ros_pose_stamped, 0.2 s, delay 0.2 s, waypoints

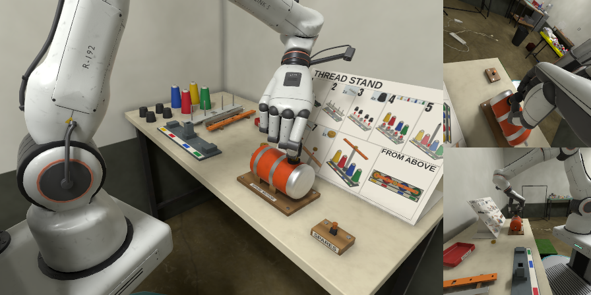R 436 -275 134, 1 -2 -100, -98 -20 -1, 18, tips 24 39 154, 24 95 156, 9 61 105, -14 57 94, -30 56 84. Base. Camera -114 -430 431, 75 48 -46, 54 -84 -1
pose: {position: {x: 0.4362, y: -0.2750, z: 0.1344}, orientation: {x: 0.776, y: -0.631, z: 0.012, w: 0.004}}
gripper: {position: 0.0183}
thumb: {thumb_x: 0.0238, thumb_y: 0.0385, thumb_z: 0.1545}
index: {index_x: 0.0240, index_y: 0.0947, index_z: 0.1565}
middle: {middle_x: 0.0088, middle_y: 0.0614, middle_z: 0.1050}
ring: {ring_x: -0.0142, ring_y: 0.0574, ring_z: 0.0937}
little: {little_x: -0.0304, little_y: 0.0556, little_z: 0.0844}
base: {forward: 0.0000, left: 0.0000, turn_left: 0.000}

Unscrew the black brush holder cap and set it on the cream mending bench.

pose: {position: {x: 0.4396, y: -0.2735, z: 0.1330}, orientation: {x: 0.439, y: -0.898, z: 0.002, w: -0.003}}
gripper: {position: 0.0185}
thumb: {thumb_x: 0.0231, thumb_y: 0.0385, thumb_z: 0.1544}
index: {index_x: 0.0240, index_y: 0.0943, index_z: 0.1563}
middle: {middle_x: 0.0088, middle_y: 0.0616, middle_z: 0.1044}
ring: {ring_x: -0.0143, ring_y: 0.0575, ring_z: 0.0938}
little: {little_x: -0.0300, little_y: 0.0556, little_z: 0.0844}
base: {forward: 0.0004, left: -0.0004, turn_left: 0.000}
